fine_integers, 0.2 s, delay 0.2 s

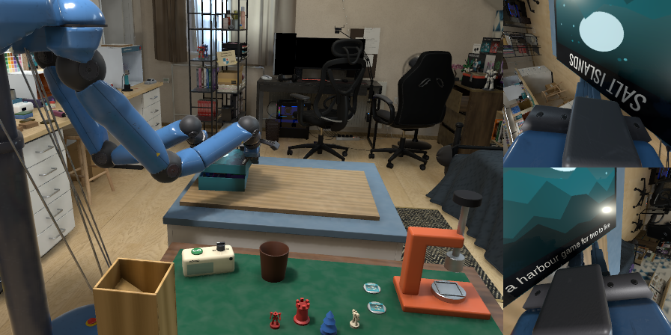R 705 -44 104, 48 52 -71, 47 53 71, 18. L 557 92 96, 48 53 -70, -48 -51 -71, 3. Base. Camera -129 -1313 592, 51 79 -33, 84 -54 2
70542,-4430,10438,9493,24900,10191,1843,55658,9237,9626,-22125,8637,-3576,318,0,0,0

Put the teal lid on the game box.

68742,-3874,10187,8373,25653,10576,1832,53078,7647,9567,-22574,7344,-3167,656,4,-16,3
